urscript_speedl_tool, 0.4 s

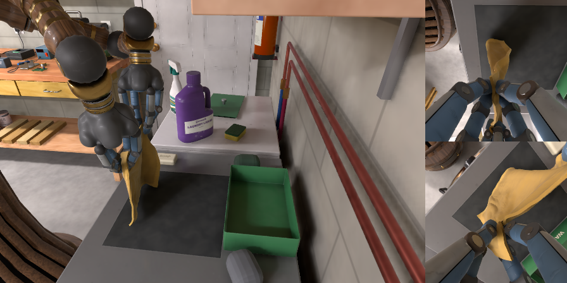R -225 399 551, 2 97 24, 99 1 -12, 0, tips 0 -10 184, 8 6 176, -6 7 178, -13 -10 182. L -206 381 705, -3 97 -25, 78 18 60, 2, tips 0 9 180, 12 -4 181, 1 -12 181, -11 2 182. Base. Camera 610, 0 52 85, 100 0 0

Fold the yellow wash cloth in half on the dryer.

speedl(in_tool([-0.010, 0.164, 0.057, -0.01, 0.01, 0.00]), a=5) # right
rq_move(255) # right
set_thumb([0.000, 0.000, 0.000]) # right
set_index([0.000, 0.000, 0.000]) # right
set_middle([0.000, 0.000, 0.000]) # right
set_ring([0.000, 0.000, 0.000]) # right
speedl(in_tool([-0.109, 0.125, 0.048, -0.01, 0.00, 0.01]), a=5) # left
rq_move(255) # left
set_thumb([0.000, 0.000, 0.000]) # left
set_index([0.000, 0.000, 0.000]) # left
set_middle([0.000, 0.000, 0.000]) # left
set_ring([0.000, 0.000, 0.000]) # left
set_base([0.000, 0.000, 0.000])
